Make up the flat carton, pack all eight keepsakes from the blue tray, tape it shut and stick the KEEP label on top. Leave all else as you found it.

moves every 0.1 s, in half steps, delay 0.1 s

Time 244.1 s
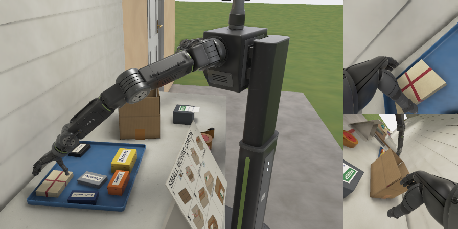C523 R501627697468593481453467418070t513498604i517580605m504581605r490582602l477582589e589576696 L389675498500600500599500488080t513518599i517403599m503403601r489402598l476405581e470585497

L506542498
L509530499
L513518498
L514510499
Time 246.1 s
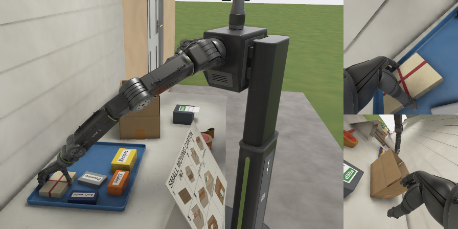C523 R501627697468593481453467418070t513498604i517580605m504581605r490582602l477582589e589576696 L392683497499600500599501489080t513512603i517414605m504395597r489404598l477417588e472591497

Lt500487503i500508502m500508502r501501500l500497498
Lt500474503i500520504m500512503r501503501
Lt501461501i499527504m500516505r500505502l500496498
Lm500516504
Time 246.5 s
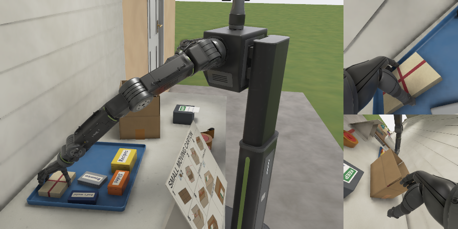C523 R501627697468593481453467418070t513498604i517580605m504581605r490582602l477582589e589576696 L392683497499600500599501489080t512505604i518412605m504396597r490406599l477414587e472591498

Lt502466500i499528503m500516504
Li499531503r500502501
Lr500502501
Lt503468500
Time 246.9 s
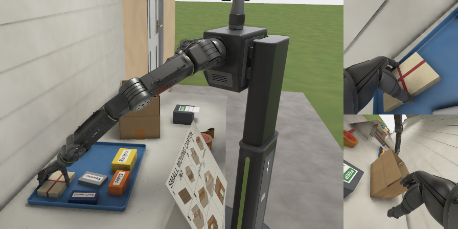C523 R501627697468593481453467418070t513498604i517580605m504581605r490582602l477582589e589576696 L392683497499600500599501489080t512504605i518412604m503399598r489409601l477413586e472591497

Lm500513504r500502501
Lt504467500i498531503r500507502
L506490501
L506466501
L505436504500502497500
L509408506500506497500i499532503m501504501r501504501
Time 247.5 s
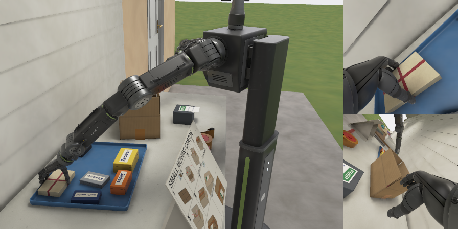C523 R501627697468593481453467418070t513498604i517580605m504581605r490582602l477582589e589576696 L392679497500600500599500489080t514505605i517412604m503410601r489412602l477413586e471586495

L519394523500518497500i499531503m501500500r501503501e519410444
L531390547502538499500e534428434
L537392572502558499500
L542392588502572499500t501467500r501505501
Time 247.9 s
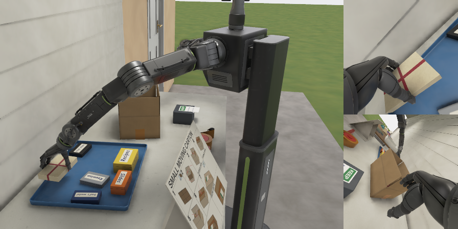C523 R501627697468593481453467418070t513498604i517580605m504581605r490582602l477582589e589576696 L395664502501600500597499476080t514505605i517412604m504410601r489411602l476413586e473575489

L545394600502578499500
L548396608502578499500
L553404617503572500500
L556414625503562500500
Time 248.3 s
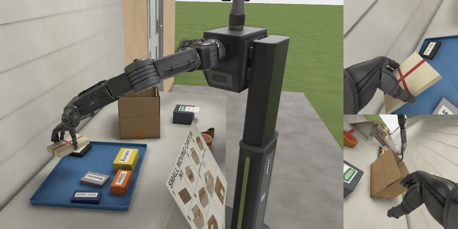C523 R501627697468593481453467418070t513498604i517580605m504581605r490582602l477582589e589577696 L403646520501600499576499434080t514505605i517412605m504410601r489412602l476413586e481569480

L558424631503552500500
L560434634502546499500t500467500i499532503r500503501
L561436636502544499500
L562440638502542499500
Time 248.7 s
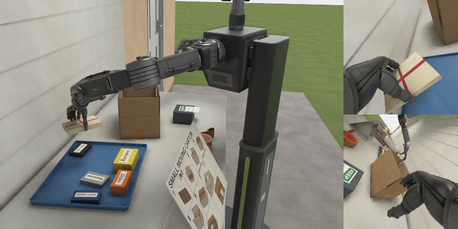C523 R501627697468593481453467418070t513498604i517580605m504581605r490582602l477582589e589577696 L412635542501600500554499416080t513505605i517412605m504410601r489412602l476413586e480567480

L562440638502542499500
L562440638502540499500
L562442638502538499500e453488554
L562448638502536499500e448486562
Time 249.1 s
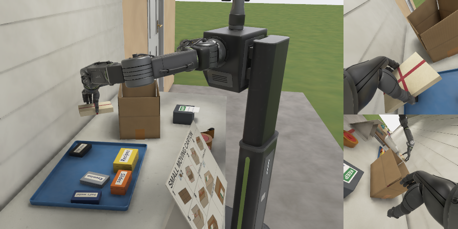C523 R501627697468593481453467418070t513498604i517580605m504581605r490582602l477582589e589576696 L422626564501600500534499406080t513505604i517412605m504410601r489412602l476413586e474567487

L563458639502530499500e447486570
L565472641502522499500e449490579
L566484642503514500500e450488591
L566490642501510502500t501467500i499533502r501504501
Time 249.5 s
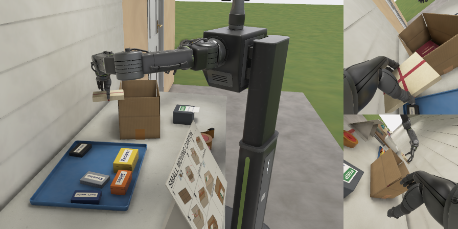C523 R501627697468593481453467418070t513498604i517580605m504581605r490582602l477582589e589576696 L432621588502600500520499402080t513505604i517412605m504410601r489412602l476413586e466564499

L567494644501508502500
L567496644500506500500
L567496644503506500500e466490623
L566498642503506500500
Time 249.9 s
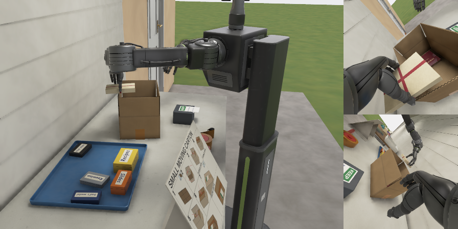C523 R501627698468593481453467418070t513498604i517580605m504581605r490582602l477582589e589576696 L442620612501600499516499401080t512506604i518414605m504410601r490412602l476413586e459563517

L566496642503506500500
L565496641501506502500
L565504638502506499500
L561518629503506500500e509512636
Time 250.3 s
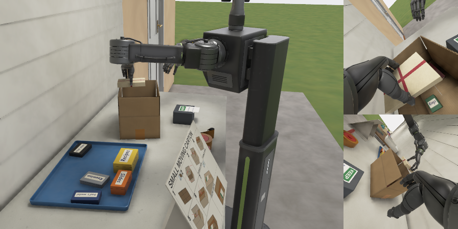C523 R501627698468593481453467418070t513498604i517580605m504581605r490582602l477582589e589577696 L451620633501600499513499401080t512506604i518414605m504410601r490412602l476413586e456562533

L549546603
L530582562
L514610527
L504626505t503466501r500502500
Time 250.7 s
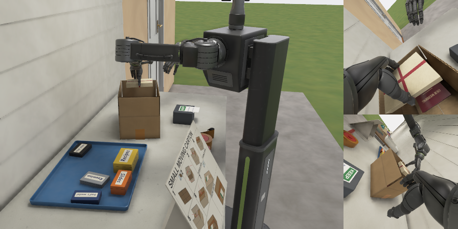C523 R501627698468593481453466419070t513498604i517580605m504581605r490582602l477582589e589576696 L459631650501600500510500401080t512506604i518414605m504410601r490412602l476413586e458568554

L500632497e514574527
L501636494e518572524
L501634494r500501500e522572526
L501634494e527576530
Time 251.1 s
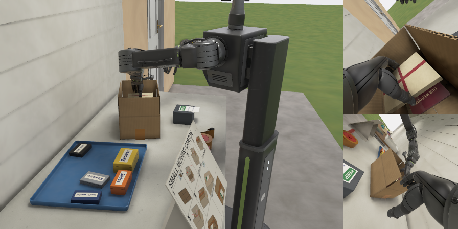C523 R501627698468593481453467418070t513498604i517580605m504581605r490582602l477582589e589576696 L459653650501600500510500401080t513507604i518414605m504410601r489412602l476413586e461580558

L501620494t502466501r500499500
L500598493
L500574493
L498552494t502468501i499530502r500506501
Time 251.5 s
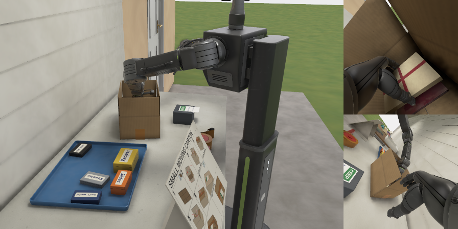C523 R501627698468593481453467418070t513498604i517580605m504581605r490582602l477582589e589576696 L459671650501600500510500401080t513507604i518414605m504410601r489411602l476413586e465590562

L501534494
hold
Lt502467501i499531502r500501500
hold
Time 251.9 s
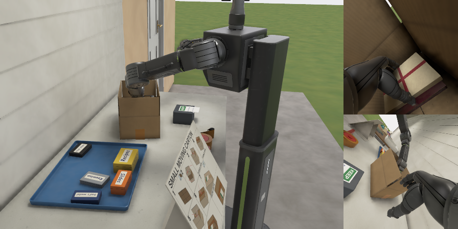C523 R501627698468593481453467419070t513498604i517580605m504581605r490582602l477582589e589576696 L459675650501600500511500401080t514507604i517414605m504410601r489413602l476413586e467593562

L500498497
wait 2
Lt501476502i499524503r500501501
L502498496t500492502i500508502r500501500
Lt500501500i500499500m500499500r500499500
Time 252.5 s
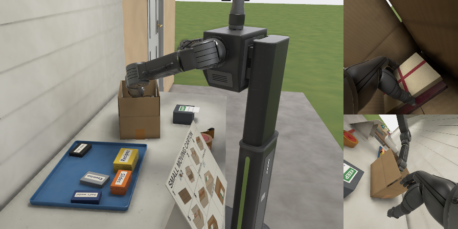C523 R501627698468593481453467419070t513498604i517580605m504581605r490582602l477582589e589576696 L459675650501600500511500401080t513507604i518413605m504410601r489412602l476413586e467593563

Lt500501500m500498499l500499499
Lt501500500i500499500m500497499r500497500l500498499
Lt500501500i500499500m500497498r500497500l500497498
Lt500504499i500494497m500493496r500493497l500494496
